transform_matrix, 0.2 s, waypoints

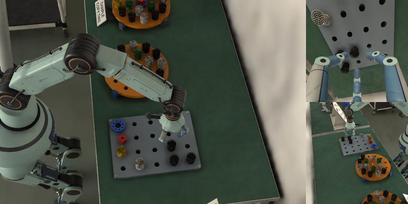R 526 -161 120, 1 1 -100, 71 70 1, 50, tips 0 -33 147, 29 16 146, -28 17 146. Base. Camera 310 -954 1649, 9 52 -85, 99 -13 3
matrix: -0.703 0.712 0.007 0.526 0.712 0.702 0.007 -0.161 0.000 0.010 -1.000 0.120; gripper: 0.050; thumb: 0.000 -0.033 0.147; index: 0.029 0.016 0.146; middle: -0.028 0.017 0.146
base: 0.000 0.000 0.000

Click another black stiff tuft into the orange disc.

matrix: -0.702 0.712 0.011 0.530 0.712 0.702 0.000 -0.171 -0.008 0.008 -1.000 0.097; thumb: 0.000 -0.034 0.147; index: 0.029 0.016 0.147
